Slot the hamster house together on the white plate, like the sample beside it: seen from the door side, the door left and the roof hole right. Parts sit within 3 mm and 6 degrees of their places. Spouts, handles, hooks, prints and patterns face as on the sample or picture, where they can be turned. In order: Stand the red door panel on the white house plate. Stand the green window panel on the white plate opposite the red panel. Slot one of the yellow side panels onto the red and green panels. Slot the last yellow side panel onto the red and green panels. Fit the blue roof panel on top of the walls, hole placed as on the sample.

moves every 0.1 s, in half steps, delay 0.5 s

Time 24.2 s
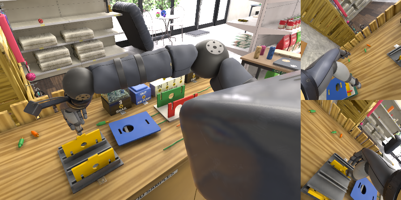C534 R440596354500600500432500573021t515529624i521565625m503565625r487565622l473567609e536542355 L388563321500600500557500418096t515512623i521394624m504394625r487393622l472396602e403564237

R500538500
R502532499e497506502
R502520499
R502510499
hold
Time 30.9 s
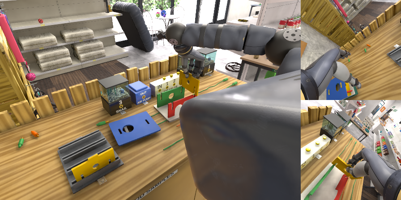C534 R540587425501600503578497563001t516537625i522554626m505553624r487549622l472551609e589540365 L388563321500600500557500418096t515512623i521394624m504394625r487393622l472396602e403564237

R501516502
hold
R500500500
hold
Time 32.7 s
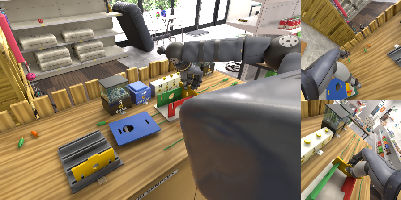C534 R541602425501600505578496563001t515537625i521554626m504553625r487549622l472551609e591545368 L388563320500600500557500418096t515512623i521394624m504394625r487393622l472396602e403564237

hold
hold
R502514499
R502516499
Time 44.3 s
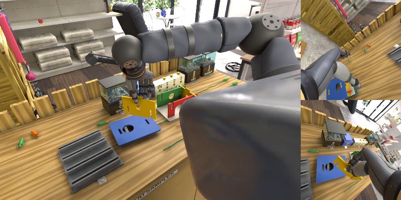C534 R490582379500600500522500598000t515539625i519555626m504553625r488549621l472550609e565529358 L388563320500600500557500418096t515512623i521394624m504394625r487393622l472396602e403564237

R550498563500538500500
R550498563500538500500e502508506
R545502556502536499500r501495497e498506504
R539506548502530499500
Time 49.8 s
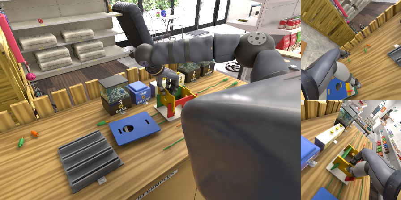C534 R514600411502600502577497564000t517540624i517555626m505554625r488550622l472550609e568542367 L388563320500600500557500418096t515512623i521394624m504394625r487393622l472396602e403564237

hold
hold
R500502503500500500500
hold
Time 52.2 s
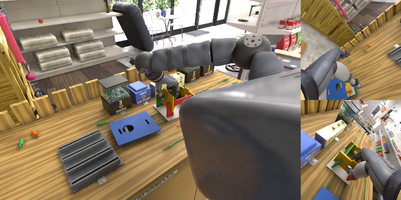C534 R514605411503600501577497564014t516533623i520564626m505561625r488559621l471561609e568543368 L388563321500600500557500418096t515512623i521394624m504394625r487393622l472396602e403563237

R502440499
R500442500500496500500
R500454500500488500500
R500474500500478500500
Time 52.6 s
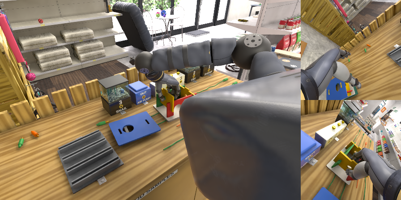C534 R514604411503600501577497564017t515531624i521563626m504562625r488563621l472565609e568542367 L388563321500600500557500418096t515512623i521394624m504394625r487393622l472396602e403563237

R500488500500468500500t500499500i500501500r500501500l500501500e528488494
R503496500500462500500t500491500i500509500m500509500r500509500l500509500e535492496
R503498500500462500500t500483500i500518500m500516500r500512501l501514500
R502500499498462501500t500476500i500524500m500518500r500518501l500523500
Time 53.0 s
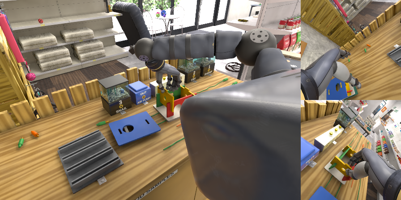C534 R514592411502600500576498565017t515531624i521562626m504563625r488563621l472565609e570538365 L388563320500600500557500418096t515512623i521394624m504394625r487393622l472396602e403563237

R500500500500462503500t500479500i500521500m500521500r500521500l500520498
R500498500501462502500t500486500r500515500
R501500502500462500500r500510499l501504498e539504498
R501500502498462501500
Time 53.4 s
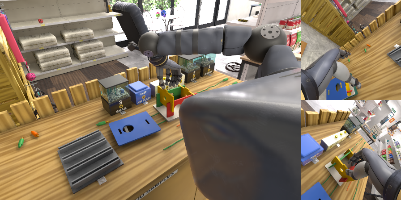C534 R515589411502600501558498581026t515526624i521567626m504567625r488568621l472570609e577537365 L388563321500600500557500418096t515512623i521394624m504394625r487393622l472396602e403563237

R502500499498462501500
R500498500500462500500l499504499
R500498500500462500500
R500500500498462501500
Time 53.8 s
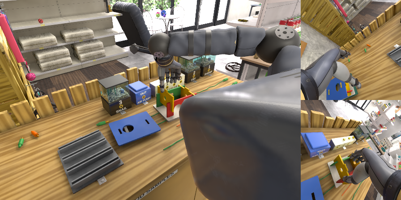C534 R515589411501600501533498594073t515503625i521591626m504590626r488590622l473590609e585538365 L388563321500600500557500418096t515512623i521394624m504394625r487393622l472396602e403563237

R501500502498462501500e536514498
R501500502498462501500
R502500499500462500500
R502500499500466500500
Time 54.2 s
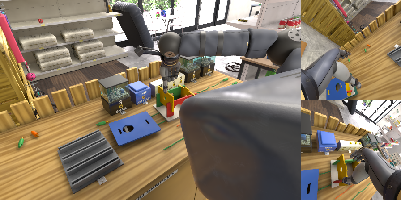C534 R515589411501600501505499600075t515502625i521592626m504591625r488592621l473591609e593541365 L388563321500600500557500418096t515512623i521394624m504394625r487393622l472396602e403563237

R501500502498472501500
R501500502498482501500
R500500500
hold
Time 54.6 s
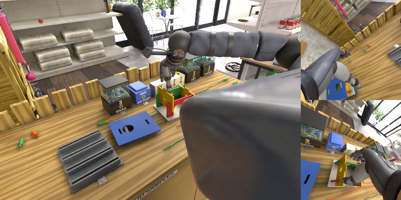C534 R515589411500600500476500597075t515502625i521592626m504591625r488592621l473593608e600544365 L388563321500600500557500418096t515512623i521394624m504394625r487393622l472396602e403563237

hold
hold
hold
hold
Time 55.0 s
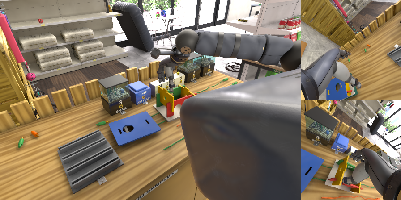C534 R515589411500600500459500591075t515502625i521592626m504591625r488592621l473593608e603547366 L388563321500600500557500418096t515512623i521394624m504394625r487393622l472396602e403563237

hold
hold
hold
hold
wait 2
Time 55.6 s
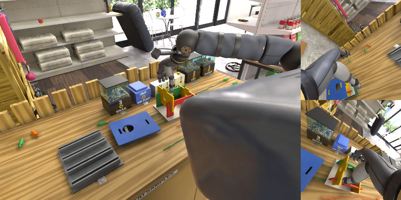C534 R515589411500600500459500591075t515502625i521592626m504591625r488592621l473593608e603547366 L388563321500600500557500418096t515512623i521394624m504394625r487393622l472396602e403563237

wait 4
R500510500
R498522501
R501524502
R502520499
R502518499
R500518497e502500499
R502520499t500502500
R500522500i500501500
R500526500t500506501i500498500m500499500
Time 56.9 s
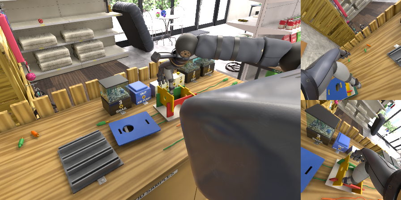C534 R515593412500600500459500591075t515502625i521592626m504591625r488592621l473593608e603548366 L388563321500600500557500418096t515512623i521394624m504394625r487393622l472396602e403563237

R500528500t501511501i500495500m500497500
R502526499t501510501m500498500
R502526499i500496500
R502526499t500502500
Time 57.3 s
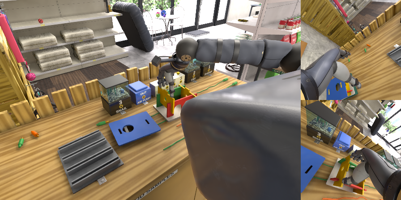C534 R515596411500600500459500591077t515500624i521592626m504591625r488592621l473593608e603549366 L388563320500600500557500418096t515512623i521394624m504394625r487393622l472396602e403564237

R502524499t500499500i500497501m500501500
R502518499t500497500i500498501
R502518499499500498500
Rt500496500m500501500
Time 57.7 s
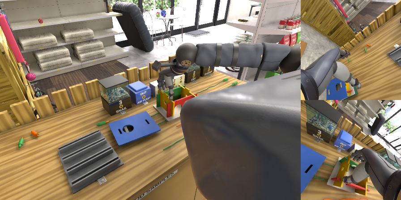C534 R515600411500600500459500591068t515508625i521592625m504589625r488592621l473593608e604550367 L388563320500600500557500418096t515512623i521394624m504394625r487393622l472396602e403564237

R503518500t500495500i500499500
hold
hold
R503504500
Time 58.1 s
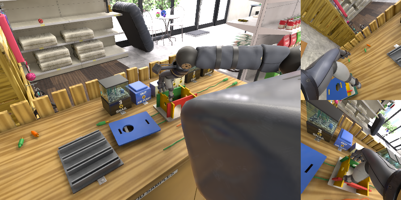C534 R515601411499600501460499591067t515509625i520592626m504590625r488592621l473593608e604551367 L388563320500600500557500418096t515512623i521394624m504394625r487393622l472396602e403564237

R503490500
R502472499t500497499
R499460498t500497499i501500500m500501500e495480494
R500466497
R500478497
R500490500
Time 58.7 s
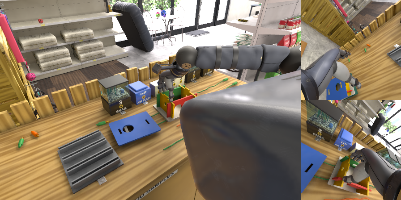C534 R515601411500600500460500591072t515505625i520591626m504591625r488592621l473593608e604551367 L388563320500600500557500418096t515512623i521394624m504394625r487393622l472396602e403564237

hold
hold
hold
hold
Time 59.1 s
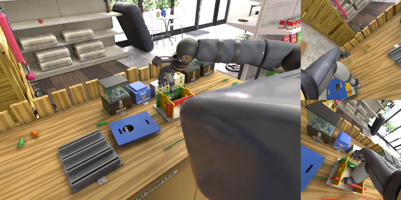C534 R515594410500600500460500591075t515502624i521591626m504592625r488592621l473593608e604548366 L388563320500600500557500418096t515512623i521394624m504394625r487393622l472396602e403563237

R496482495500508500500t500509500i500493500m500492500r500491500l500492501
R491470492500516500500t500496500i500504500m500504500r500504500l500499500
R484472485500526500500t500486499i499511500m500514500r500513500l499511495
R480486480500534500500t501482499i499514500m500518500r500518500l499516493
R476496478502540499500i500510498
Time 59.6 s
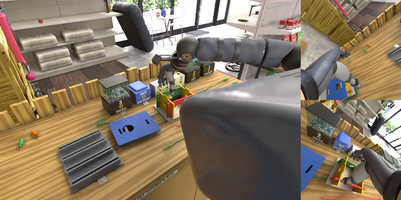C534 R515594411500600500459500591075t515502624i521591626m504592625r488592621l473593608e604548366 L388563321500600500557500418096t515512623i521394624m504394625r487393622l472396602e403563237

R476502478502540499500i500505498l500507497e446468495
R479506478500538500500l499506497e446470495
R479508478500538500500r500501500l499505497e446478495
R479510478500540500500e443484498
